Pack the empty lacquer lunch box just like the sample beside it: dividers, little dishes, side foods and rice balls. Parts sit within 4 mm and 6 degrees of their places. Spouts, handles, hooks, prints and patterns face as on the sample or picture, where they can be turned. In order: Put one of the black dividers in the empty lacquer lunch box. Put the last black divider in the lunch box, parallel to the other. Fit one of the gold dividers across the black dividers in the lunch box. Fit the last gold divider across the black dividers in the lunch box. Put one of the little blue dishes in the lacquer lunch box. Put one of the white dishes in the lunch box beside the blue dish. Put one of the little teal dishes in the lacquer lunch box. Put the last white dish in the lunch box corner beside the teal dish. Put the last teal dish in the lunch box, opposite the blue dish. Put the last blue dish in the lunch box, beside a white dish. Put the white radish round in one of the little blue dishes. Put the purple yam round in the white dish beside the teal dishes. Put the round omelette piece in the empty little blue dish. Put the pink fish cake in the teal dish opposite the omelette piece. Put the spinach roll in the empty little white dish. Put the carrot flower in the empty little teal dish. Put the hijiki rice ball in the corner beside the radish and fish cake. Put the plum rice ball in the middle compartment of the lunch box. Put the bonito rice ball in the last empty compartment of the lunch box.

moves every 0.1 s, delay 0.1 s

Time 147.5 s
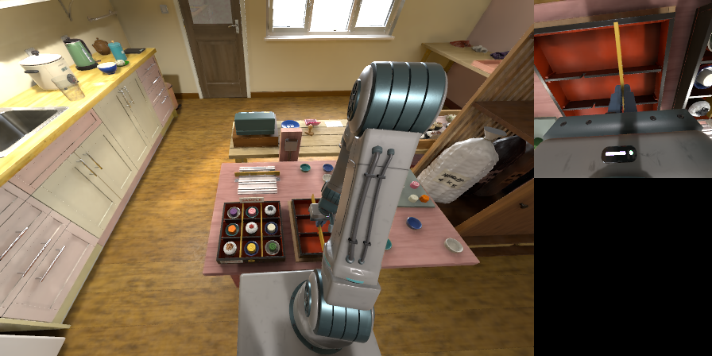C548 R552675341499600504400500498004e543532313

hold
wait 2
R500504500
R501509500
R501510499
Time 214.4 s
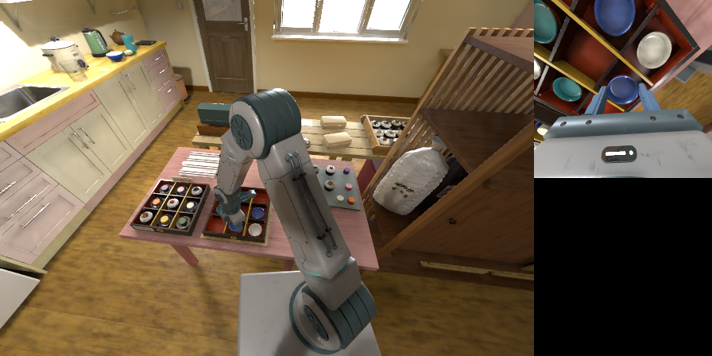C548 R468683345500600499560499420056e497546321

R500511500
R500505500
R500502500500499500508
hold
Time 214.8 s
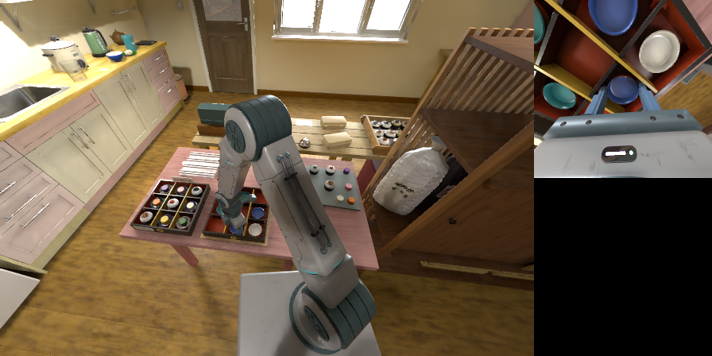C548 R468687345500600499560499420056e495548322

R500501500500500500500
hold
hold
hold
R501487500
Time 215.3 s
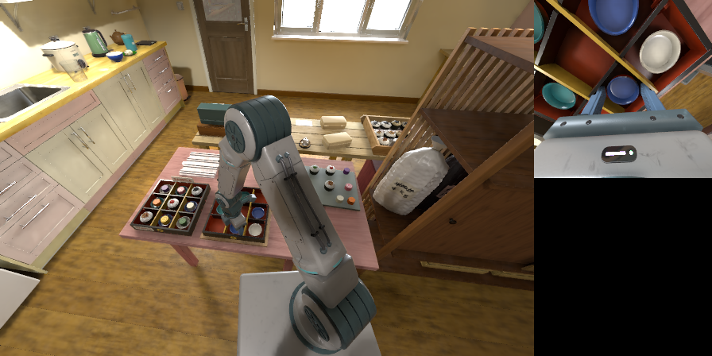C548 R468687345500600499560499420064e495548322

R503474501
R513469504500502500500
R527473508500506500478
R543482514500515500500e528484493
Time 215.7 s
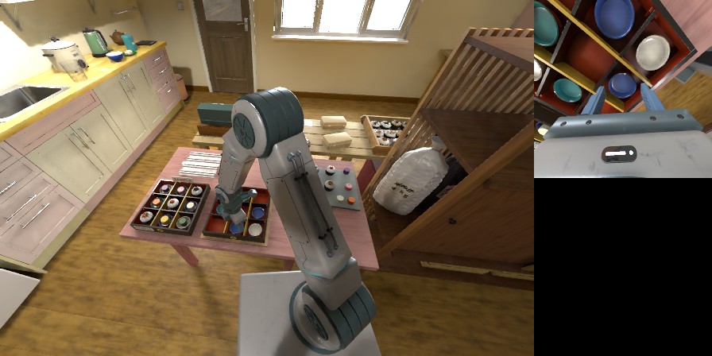C548 R471678346500600499559499419064e504540318

R555490517500524500500e527489498
R559497518500534499500
R558499518500540499500
R557500517499542500500
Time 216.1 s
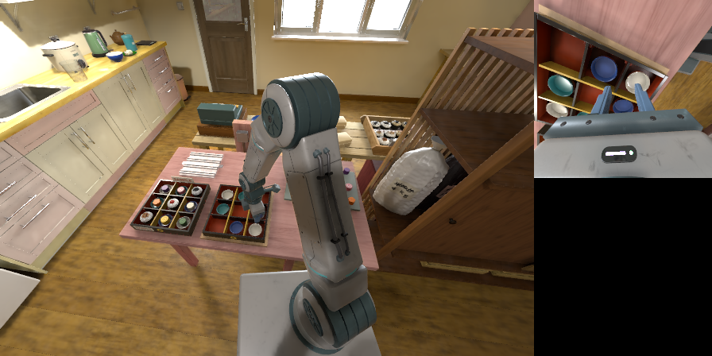C548 R494674352500600499522499403042e515537318

R556500517500543500500
R557501517500543499500
R556500517500543499500
R556500518500543500500
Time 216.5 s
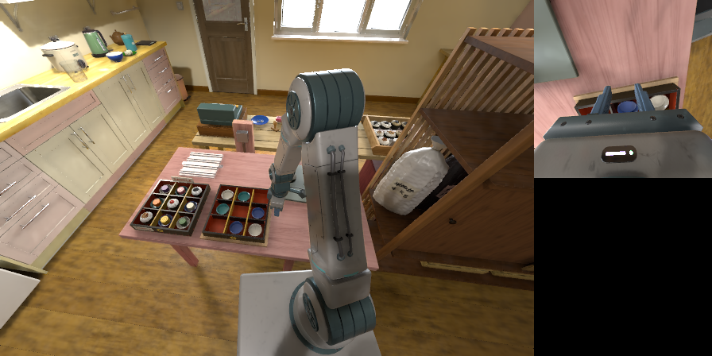C548 R518674360500600499460499408042e524537321

R556500518500542500500
R556500517500542499500
R556500517500542499500e512508512
R556500517500543499500e511510513
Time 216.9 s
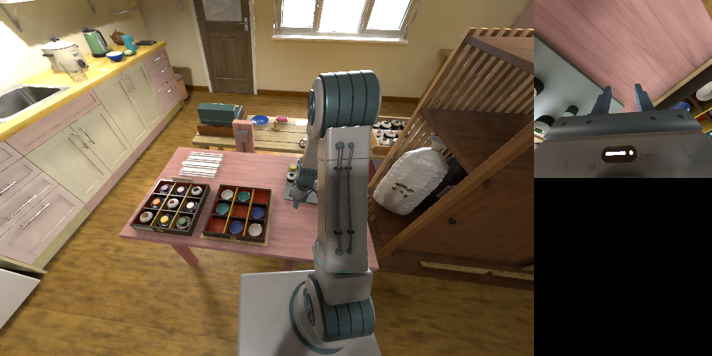C548 R542674367500600499413499450042e532539325

R557500517500542500500e513512515
R557500517500540500500e516514516
R559501518500536499500
R558503518500527499500
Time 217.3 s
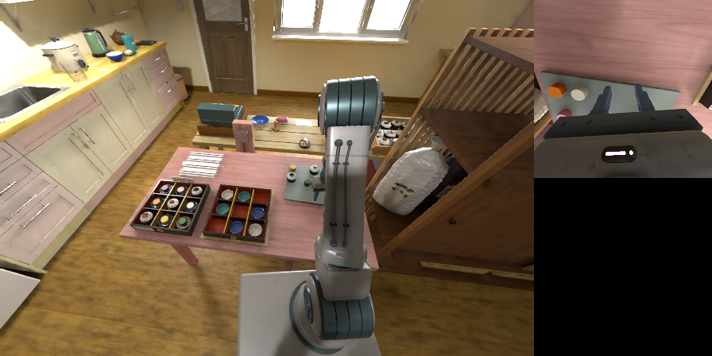C548 R566674374500600499400500509042e539545332

R554507517500517500500
R539512512500508500500
R523516507
R509511503
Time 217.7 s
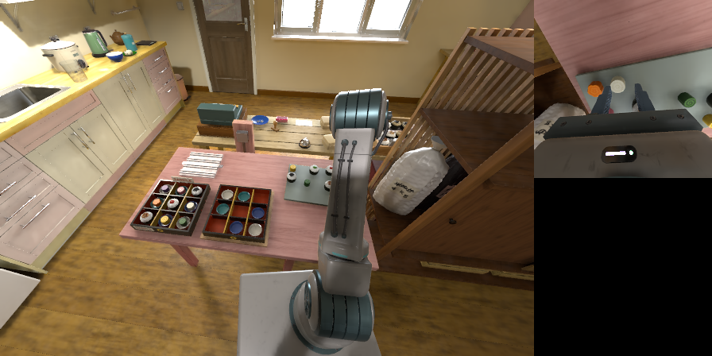C548 R586678379499600498405500531042e547553338

hold
hold
hold
hold
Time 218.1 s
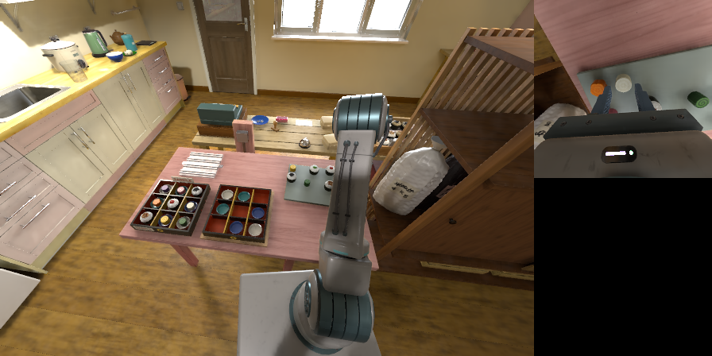C548 R588680380500600499405500530042e548554339

hold
hold
R500506499
R499512499
R500514499
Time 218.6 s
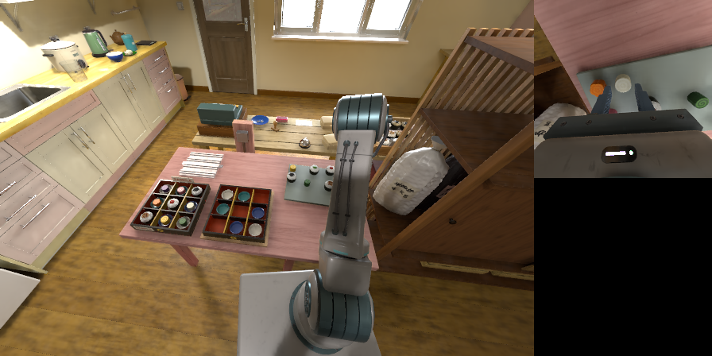C548 R587681380500600499405500530042e549555340

R500512500
hold
hold
R500500500
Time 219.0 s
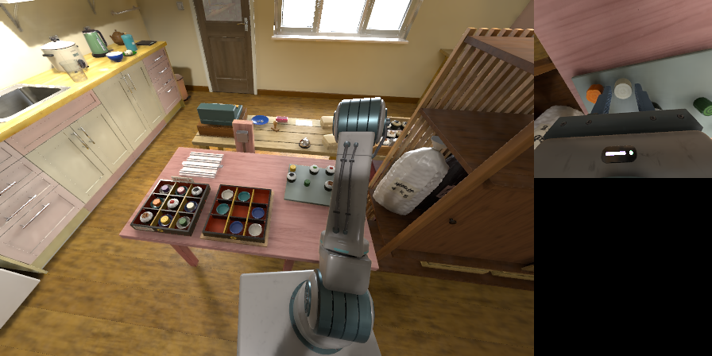C548 R587685380500600499405500530042e550557341

R500500500500501500497
hold
R500500500500500500497
hold
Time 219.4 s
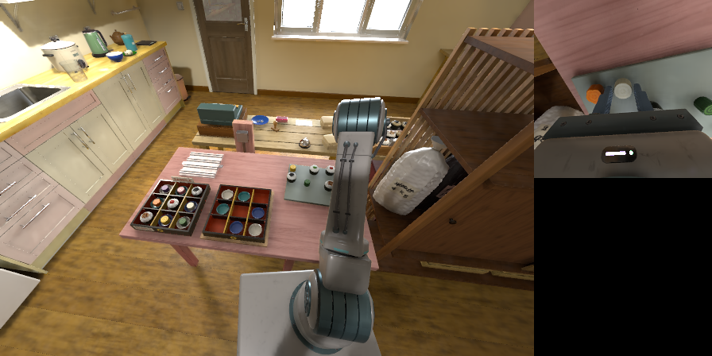C548 R587685380500600499405500531036e550557341

R500500500500500500497
hold
R500500500500500500497
hold
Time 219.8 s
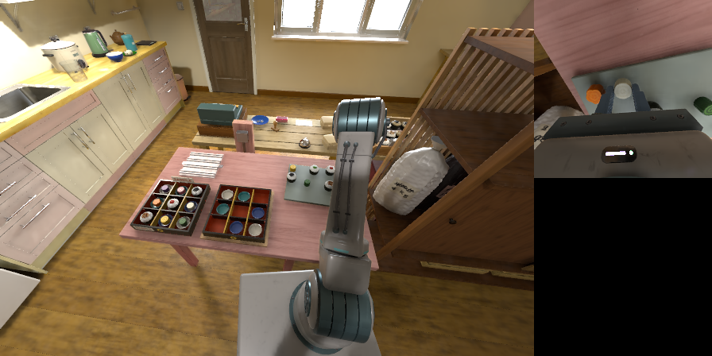C548 R587685380500600499405500531031e550557341

hold
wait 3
R498488499
R492476498
R476471495501502500500
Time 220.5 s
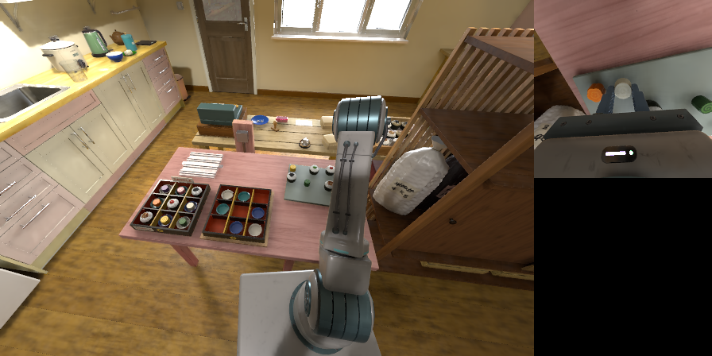C548 R586681379500600499405500531031e548554339

R458475492500505500500
R445484490500508500500
R439494489500510500500e458487487
R438499488500512500500
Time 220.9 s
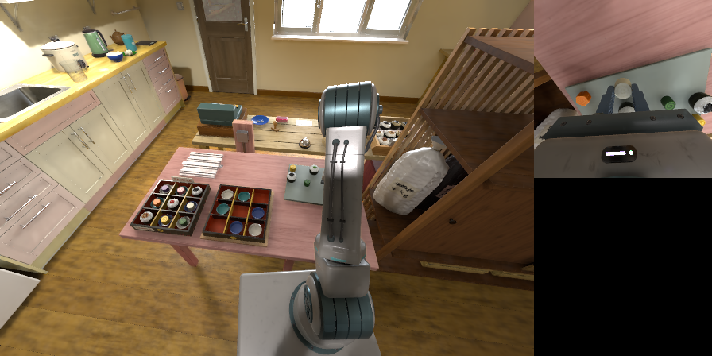C548 R565673376500600500409500541031e533545332

R437500488499512500500
R437500488499512500500
R437500488500513500500
R437500488500513500500
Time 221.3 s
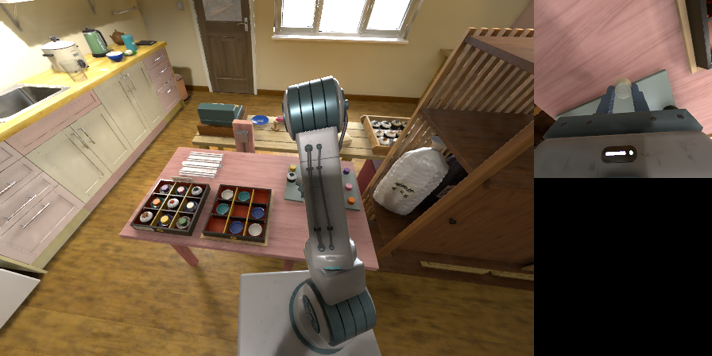C548 R538673371501600499418501557031e516542326

R436500487500512501500
R437500487500512501500
R438500488500511500500
R439500488500509500500e462504479
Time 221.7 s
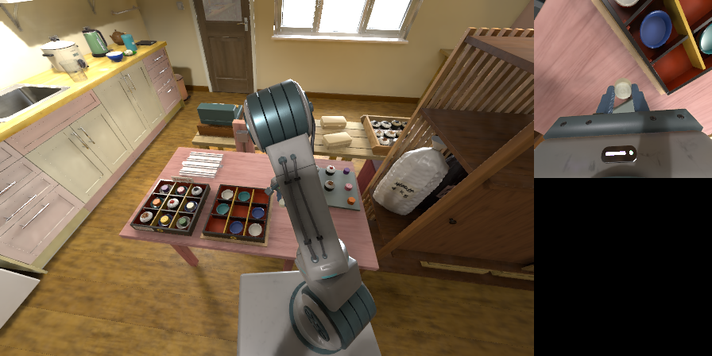C548 R511673366501600499429501570031e500542318

R442502489500506501500e466506480
R455504491e475506487
R470507494e484506494
R486505497e493504499
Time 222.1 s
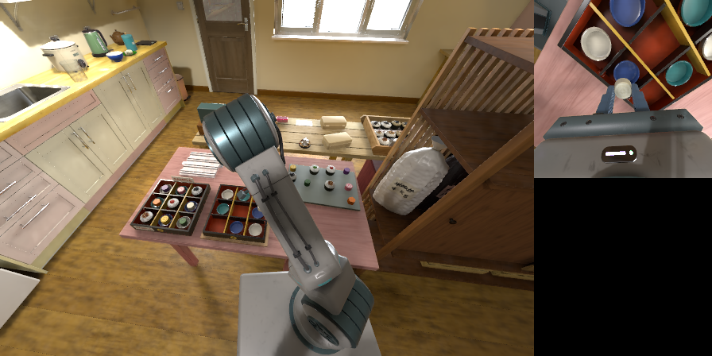C548 R492675362500600499433501574031e488545312

Re498502500
R500499500
hold
hold
hold
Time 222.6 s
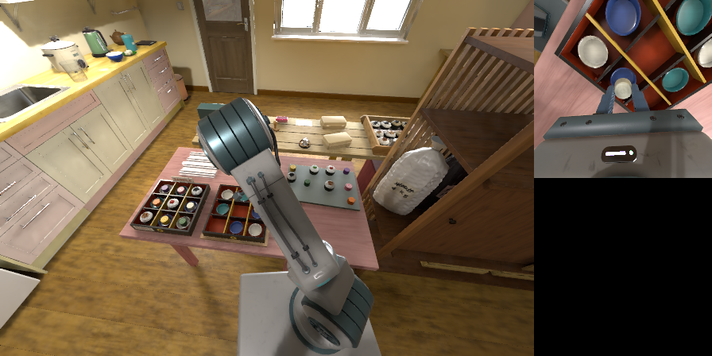C548 R491676362500600499433500574031e487545311

hold
R500512500
R500523501
R500525501
R500517500
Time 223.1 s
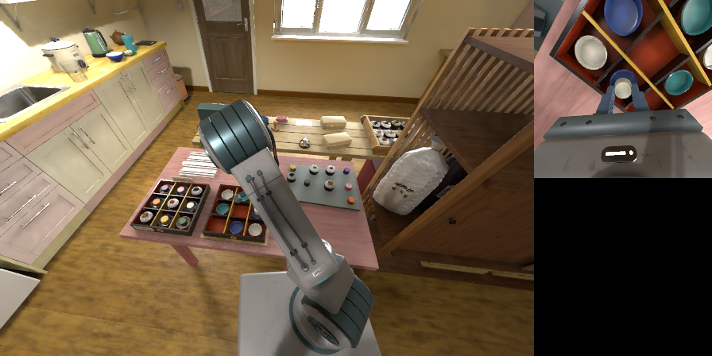C548 R491682362500600499433500574031e486549316

R501509499
R500503500500500500507
R500500500
hold
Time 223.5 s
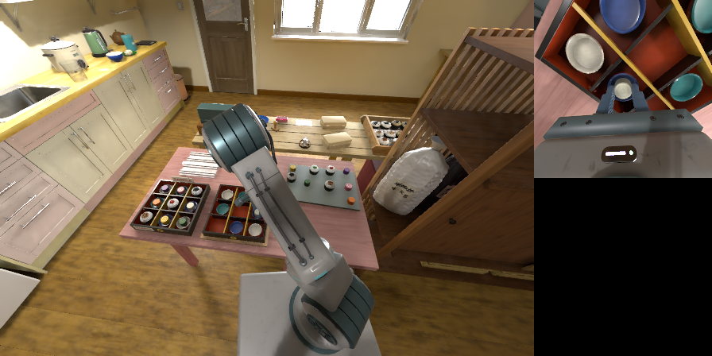C548 R490685362500600499433500574038e486551318

hold
hold
hold
R501488500
R505476503500500500503
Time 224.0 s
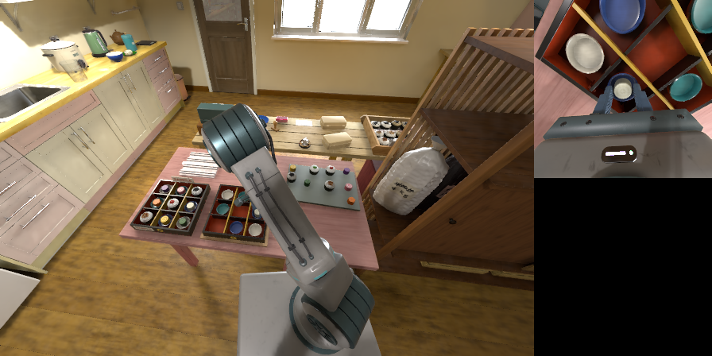C548 R491685362500600499433501574038e487549317

R518473510
R534478519500499500500
R547487527500498500500
R554494530500497500500
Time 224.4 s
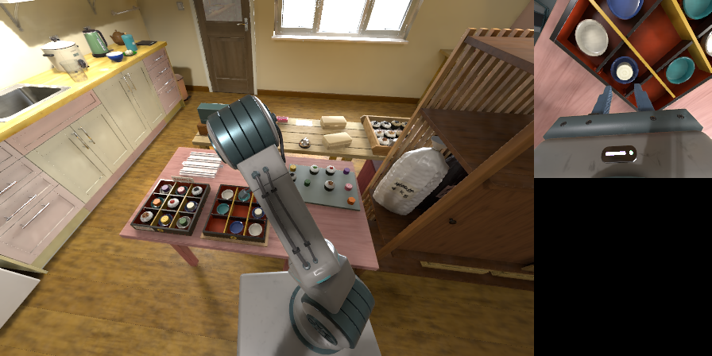C548 R500675368500600499432500573041e494545318

R556499531500495500497
R557500531500494499500
R557500531500494499500
R556500531500494500500
